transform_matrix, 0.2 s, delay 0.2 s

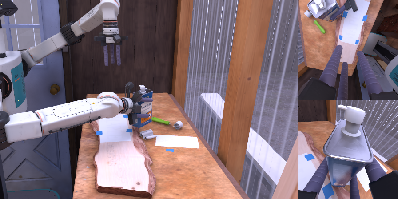R 731 -267 160, 69 65 -31, 54 -18 82, 67. L 591 -150 335, 5 -5 -100, -88 -47 -2, 47. Camera 551 -1428 640, 16 92 -35, 99 -15 4
right matrix: -0.477 0.540 0.694 0.731 0.741 -0.178 0.648 -0.267 0.473 0.823 -0.315 0.160; gripper: 0.067
left matrix: 0.466 -0.883 0.047 0.591 -0.882 -0.468 -0.051 -0.150 0.067 -0.018 -0.998 0.335; gripper: 0.047

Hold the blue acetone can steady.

right matrix: -0.622 0.565 0.542 0.663 0.624 -0.062 0.779 -0.192 0.474 0.823 -0.314 0.159; gripper: 0.046
left matrix: 0.507 -0.862 0.007 0.618 -0.862 -0.507 -0.002 -0.160 0.005 -0.005 -1.000 0.311
